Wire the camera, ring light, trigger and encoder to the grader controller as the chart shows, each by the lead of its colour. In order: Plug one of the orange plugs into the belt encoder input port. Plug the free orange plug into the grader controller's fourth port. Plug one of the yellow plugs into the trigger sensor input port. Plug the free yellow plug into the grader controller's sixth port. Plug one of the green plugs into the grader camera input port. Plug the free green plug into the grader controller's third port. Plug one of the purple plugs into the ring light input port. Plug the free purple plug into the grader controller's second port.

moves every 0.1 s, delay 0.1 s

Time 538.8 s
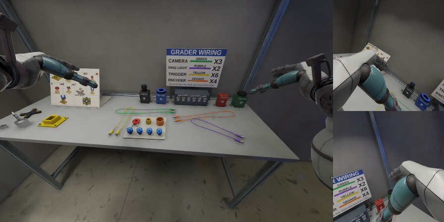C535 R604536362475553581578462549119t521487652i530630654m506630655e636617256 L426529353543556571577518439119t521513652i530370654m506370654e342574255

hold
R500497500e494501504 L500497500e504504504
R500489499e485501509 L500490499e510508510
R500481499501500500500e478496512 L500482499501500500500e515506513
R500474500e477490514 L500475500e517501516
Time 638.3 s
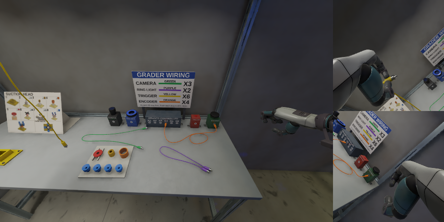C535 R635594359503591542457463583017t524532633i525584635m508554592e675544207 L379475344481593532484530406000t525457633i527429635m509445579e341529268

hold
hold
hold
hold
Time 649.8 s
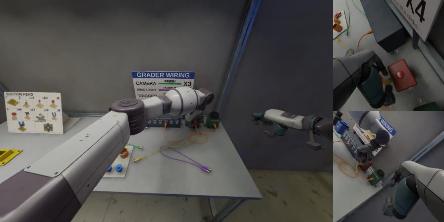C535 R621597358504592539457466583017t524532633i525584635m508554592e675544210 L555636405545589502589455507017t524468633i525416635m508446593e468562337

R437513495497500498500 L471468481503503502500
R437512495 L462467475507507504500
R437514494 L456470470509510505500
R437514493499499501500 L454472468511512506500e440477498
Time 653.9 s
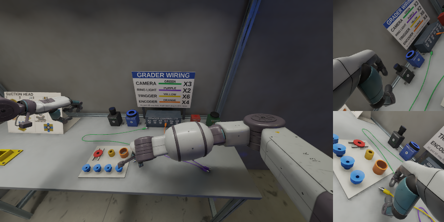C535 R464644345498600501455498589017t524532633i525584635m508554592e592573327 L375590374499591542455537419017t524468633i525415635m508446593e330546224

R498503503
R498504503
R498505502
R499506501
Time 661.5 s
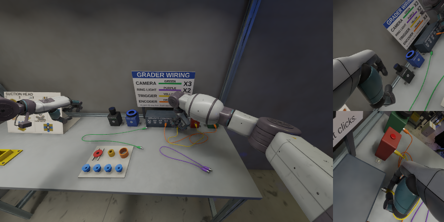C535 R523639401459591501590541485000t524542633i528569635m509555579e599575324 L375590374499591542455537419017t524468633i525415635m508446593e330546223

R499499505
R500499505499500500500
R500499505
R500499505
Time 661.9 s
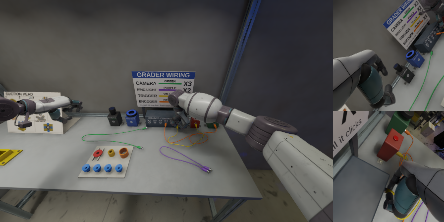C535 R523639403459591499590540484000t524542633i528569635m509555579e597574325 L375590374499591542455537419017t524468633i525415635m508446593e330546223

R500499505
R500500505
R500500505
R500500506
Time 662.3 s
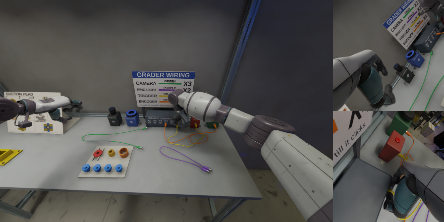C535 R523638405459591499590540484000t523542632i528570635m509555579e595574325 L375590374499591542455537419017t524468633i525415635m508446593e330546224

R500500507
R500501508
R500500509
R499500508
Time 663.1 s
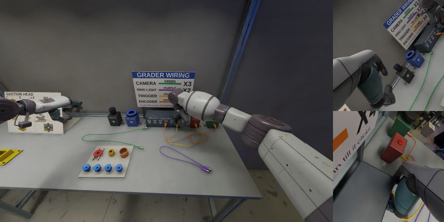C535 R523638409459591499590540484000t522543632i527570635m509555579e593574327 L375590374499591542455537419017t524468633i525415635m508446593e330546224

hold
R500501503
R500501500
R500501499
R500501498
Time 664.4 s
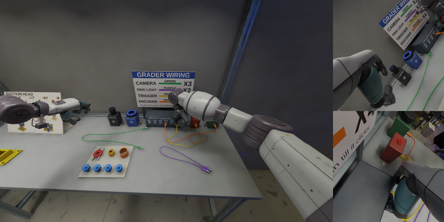C535 R524638407459591499590540484002t523541633i527571635m509555579e594574326 L385595377498592540457535417017t524468633i525415635m508446593e331544229

R500482493t500497499i500503499e507490500 L543520511499489500500
R503475488t500494500i499508499m500499504 L543520511501488499500
R508471482501499499500t500491501i498511500m500499508 L544521511502487498500e510492545
R518469471506494496500t501493501m500498509 L548525512504485496500e514496552
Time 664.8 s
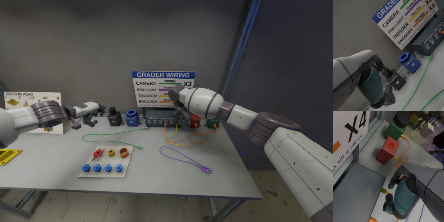C535 R524630403459591500590540484009t523537632i526578635m509554582e598570325 L403604382493592538471535411017t524468633i525415635m508446593e333541245

R527466463512487493500t501497500m500500508 L552525514505484493500e519501558
R532469459516483491500i500501500m500501505 L555526514503484491500e524506562
R533474459516480489500m500501503 L554526514500484490500e530510564
R533476464516478488500m500500502 L552526515494483489500e535506565
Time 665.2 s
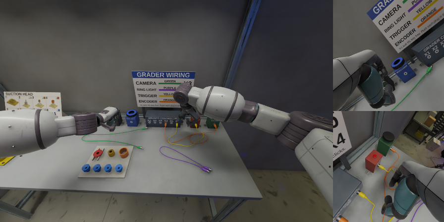C535 R535617388469594511595530509017t524532633i525584635m509554591e616564318 L425615388494592540496540408017t524468633i525415635m508446593e340541269

R534482468514477487500 L550528516489484490500e541504565
R536485472512477487500m500500501 L549528517484485493500e546502563
R538485476511477487500 L546527517481487495500e548501558
R540487479510476487500 L540528513482490497500e546502549
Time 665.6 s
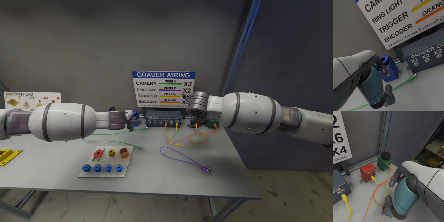C535 R551608376482596523589506545016t524532633i526584635m509554593e637556304 L446627395500597522523522405017t524468633i525415635m508446593e357543295

R540489482508475487500 L530528509485492499500
R541487485507475487500 L518523506490495500500
R542492487506474487500e543487436 L508523503495498500500
R544492490505473488500e539489430 L503518501498499500500
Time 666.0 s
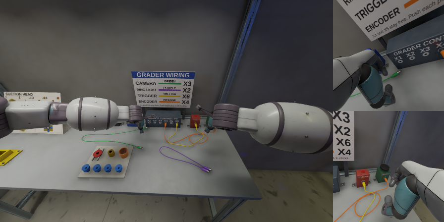C535 R569604368492595529566483573016t524532633i526584635m509554593e655550283 L457639398501600503532502405017t524468633i525415635m508446593e372545312

R545492491505473489500e535490425 L500511500
R548493492504473489500e530493422
R549493493503473489500e524492424
R551493493503473489500 L501499501
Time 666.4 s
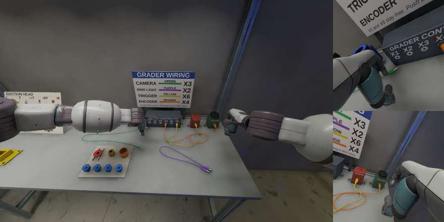C535 R588601365498595532528470591016t524532633i526584635m509554593e670546254 L457643398501600502533502406017t524468633i525415635m508446593e375548313

R552494493503474490500
R550493494503477491500
R547493494503479492500
R545494495503481493500
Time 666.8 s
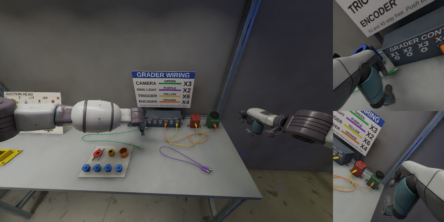C535 R609597362502594535489465593016t524532633i526584635m509554593e675543226 L457643398501600502533502406017t524468633i525415635m508446593e375548313

R543494496503484494500
R540495496502487495500
R535495496502489495500
R529495497502492496500
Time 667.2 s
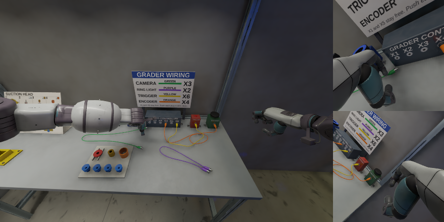C535 R627595360502592539465464586016t524532633i526584635m509554593e676543212 L457643398501600502533502406017t524468633i525415635m508446593e375548313

R521497498501495498500
R514498499501497499500
R507499500
R502500500500499499500
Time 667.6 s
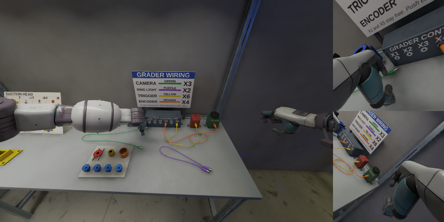C535 R635594359502591541457464583016t524532633i526584635m509554593e675542207 L457643398501600502533502406017t524468633i525415635m508446593e375548313

hold
hold
L500500504
L501501508
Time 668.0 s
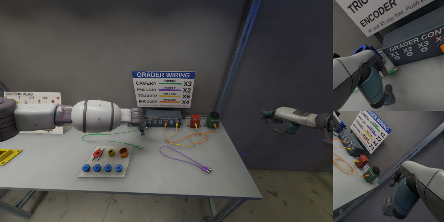C535 R635594359503591541456464583016t524532633i526584635m509554593e676542207 L457643398501600502533502406017t524468633i525415635m508446593e375548313

L501503513500499500500
L501504517500498500500e511500508
L502503518500498500500
L502503517
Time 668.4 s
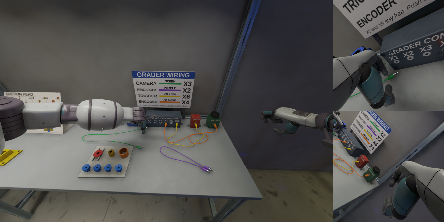C535 R635594359503591541456464583016t524532633i526584635m509554593e676542207 L458644404501600502534501406017t524468633i525415635m508446593e378549316

L501505511501499500500
L500504506
hold
hold
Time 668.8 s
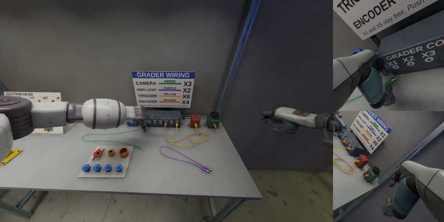C535 R635594359503591541456464583016t524532633i526584635m509554593e676542207 L458646408501600503536502407017t524468633i525415635m508446593e381550318

hold
R500500500 L500502500
L500504500
L500505500
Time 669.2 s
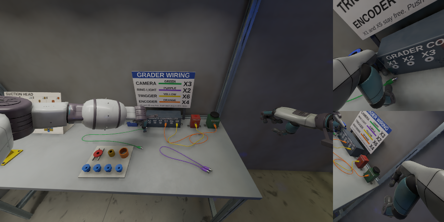C535 R635594359503591541456464583016t524532633i526584635m509554593e675542207 L458646408501600503535502407017t524468633i525415635m508446593e381550318

L500504500
L500505500
L500500500
hold
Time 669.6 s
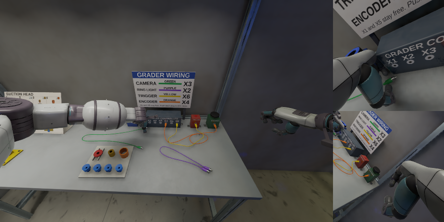C535 R635594359503591541456464583016t524532633i526584635m509554593e676542207 L458648408502600503536502407017t524468633i525415635m508446593e381551318

hold
hold
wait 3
L501500500500500500500
L501500501500500499500
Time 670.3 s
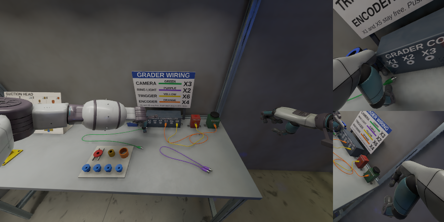C535 R635594359503591541456464583016t524532633i526584635m509554593e676542207 L458647408502600503536502407017t524468633i525415635m508446593e381551318

L501502501
L501504500
L501505500
L500500500500500500500
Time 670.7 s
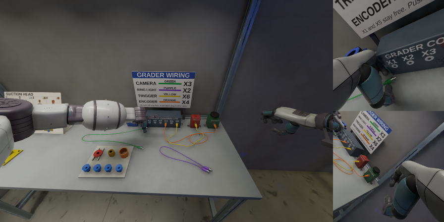C535 R635594359503591541456464583016t524532633i526584635m509554593e676542207 L458648409503600503536502407017t524468633i525415635m508446593e381552318

hold
hold
hold
hold
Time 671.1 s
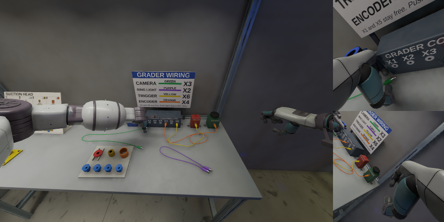C535 R635594359503591541456464583016t524532633i526584635m509554593e676542207 L458648408504600503536502407017t524468633i525415635m508446593e380552317

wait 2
L500500499501501500500
L500500497502503499500
L500501497501503498500
L500502498
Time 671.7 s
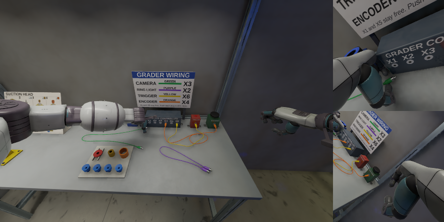C535 R635594359503591541456464583016t524532633i526584635m509554593e675542207 L458648408505600505534503406017t524468633i525415635m508446593e379552316

L500503500500500500500
L500504500
L500505500
L500505500
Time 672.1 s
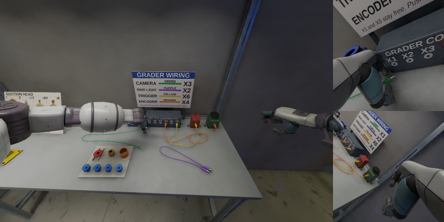C535 R635594359503591541456464583016t524532633i526584635m509554593e675542207 L458649408505600504533502406017t524468633i525415635m508446593e378553316

L500505500
L500505500
L501504500
L500500500
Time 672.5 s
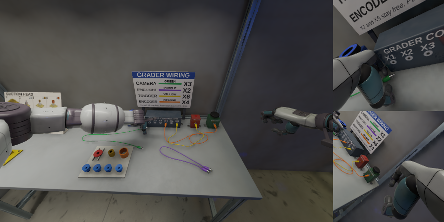C535 R635594359503591541456464583016t524532633i526584635m509554593e676542207 L458651408506600504533502406017t524468633i525416635m508446593e379554316

hold
hold
Lt501500501
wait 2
L500500503
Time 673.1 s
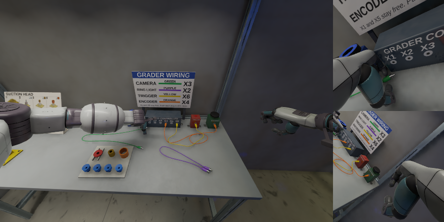C535 R635594359503591541456464583016t524532633i526584635m509554593e676542207 L458651408505600504533502406017t524467633i525416635m508446593e379554316

L499500505501499500500t500496500i501504500
hold
Li500504501
L500501500t500498500i500504501
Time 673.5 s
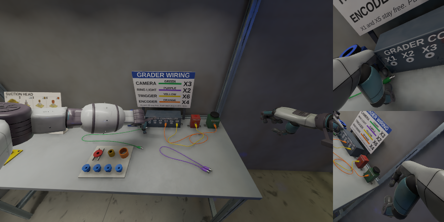C535 R635594359503591541456464583016t524532633i526584635m509554593e676542207 L458651409506600505534503406012t524464633i526419635m508446593e379554316

Li500505500
Lt500498500i501505500
Lt500498500i501505500
Lt500497500i501505500
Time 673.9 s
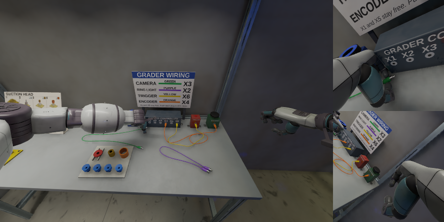C535 R635594359503591541456464583016t524532633i526584635m509554593e676542207 L458651409506600505534503406007t525462633i527425636m508446593e379554316

L500501500t499497500i500505500
Lt499496500i500505500
Lt500499499i500502499
Lt501495497i501505496m500500497
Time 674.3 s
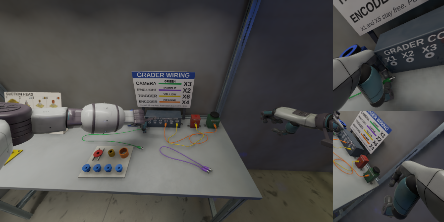C535 R635594359503591541456464583016t524532633i526584635m509554593e676542207 L458651409506600505534503406002t524459633i527429636m508446593e379554316

Lt502490495i502509494m500501496
Lt502489495i502510494m500500496
Lt502488496i502511496m500500496
Lm500500496
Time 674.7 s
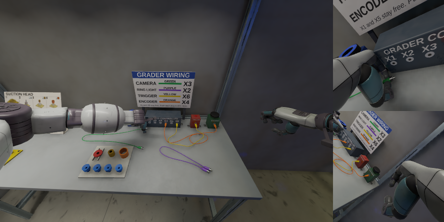C535 R635594359503591541456464583016t524532633i526584635m509554593e676542207 L458651409505600505534503406000t524458632i527431634m508446589e379554316

Lm500500496
L500501500i502511494m500500496
hold
Lt502489495m500500496
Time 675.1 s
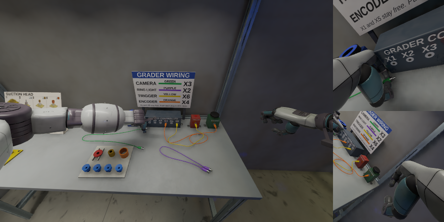C535 R635594359503591541456464583016t524532633i526584635m509554593e676542207 L458651409506600505534503406000t524458633i527431635m508446583e379554316

hold
hold
Lm500499498
hold
